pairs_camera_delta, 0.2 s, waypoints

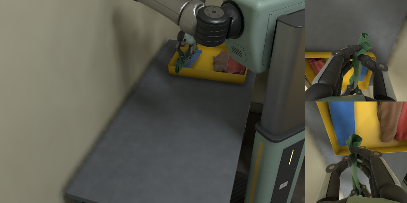R 220 -316 1717, 0 78 63, 93 24 -29, 0, tips 0 -10 145, 23 -3 143, 0 7 149, -23 -1 145. L 164 -225 1609, 0 78 63, -93 -24 29, 0, tips 0 11 143, 23 5 144, 0 -6 147, -23 0 145. Base. Camera 998, -7 -79 -61

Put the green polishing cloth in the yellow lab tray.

R: position x=+14 y=-25 z=+30 rotation rx=+0.8 ry=-0.4 rz=+0.4 thumb thumb_x=+0 thumb_y=+15 thumb_z=-7 index index_x=+0 index_y=+0 index_z=+0 middle middle_x=+0 middle_y=-14 middle_z=-6 ring ring_x=+0 ring_y=-5 ring_z=-2 | L: position x=+14 y=-23 z=+29 rotation rx=+0.3 ry=-0.3 rz=+0.4 thumb thumb_x=+0 thumb_y=-11 thumb_z=-5 index index_x=+0 index_y=+1 index_z=-1 middle middle_x=+0 middle_y=+10 middle_z=-4 ring ring_x=+0 ring_y=+3 ring_z=-2 | base forward=+0 left=+0 turn_left=+0.0
